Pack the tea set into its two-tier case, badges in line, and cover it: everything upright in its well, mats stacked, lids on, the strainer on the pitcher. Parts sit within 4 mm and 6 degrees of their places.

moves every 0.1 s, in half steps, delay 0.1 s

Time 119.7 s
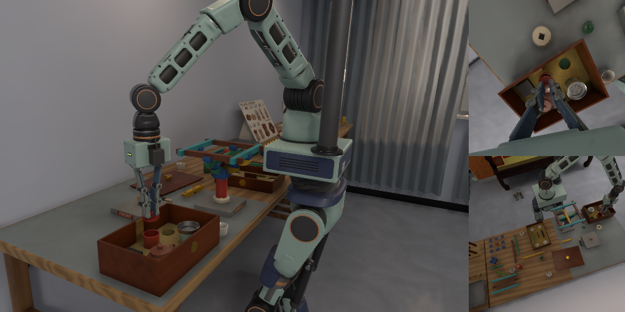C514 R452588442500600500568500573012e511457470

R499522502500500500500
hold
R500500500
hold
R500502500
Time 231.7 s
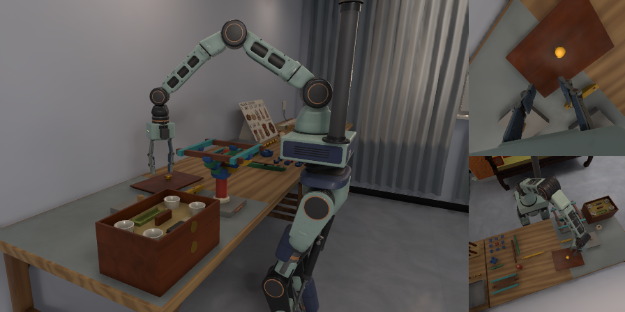C514 R433594563499600500581500559058e502468566

R504518569500484500500e499514544
R502512550503488499500e498510530
R499506529502492501500e500506518
R499502511
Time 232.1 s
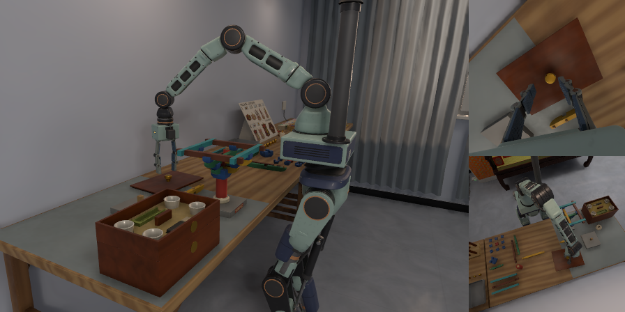C514 R434597577500600500573500568058e501471574

R501502503
hold
hold
R505518503501500498500
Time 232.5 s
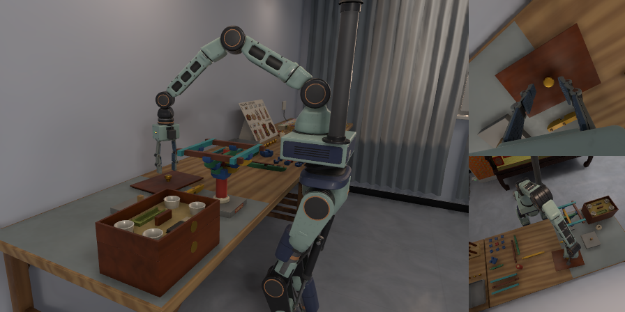C514 R434598577499600500573500568058e502471574

R509538504
R505544503
R502534501
R500520500
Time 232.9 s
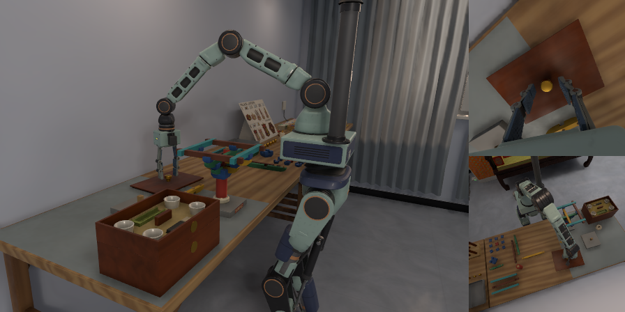C514 R435606578500600501573499568058e499475574

hold
hold
R502498501498500499460
R500500500498500499460
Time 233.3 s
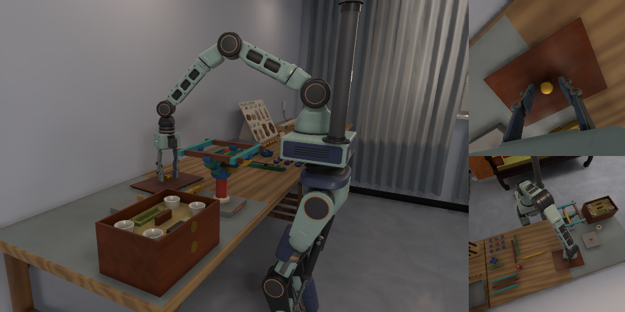C514 R435606578500600500573500569057e499476575

R500500500500500500460
R501500498500500500460
R500500500500500500466
hold
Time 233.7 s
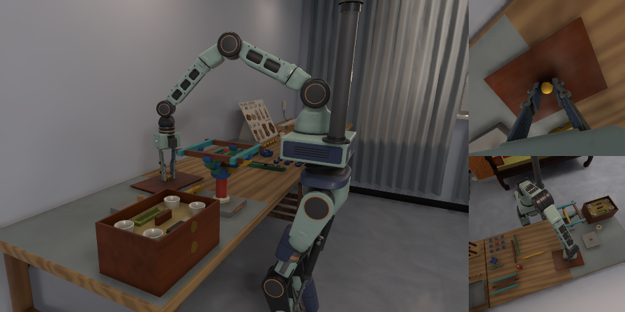C514 R435606578500600500573500569028e499476575

hold
hold
R500478500
R500452500
R496420494
